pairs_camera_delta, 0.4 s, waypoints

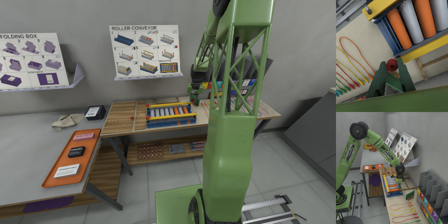R 196 -85 890, 0 75 66, -99 -8 8, 26. Base. Camera 627, 0 -75 -66

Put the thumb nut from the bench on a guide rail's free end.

position x=-15 y=-26 z=-1 rotation rx=+0.4 ry=-9.0 rz=-8.1 grip=-9 | base forward=+0 left=+0 turn_left=+0.0
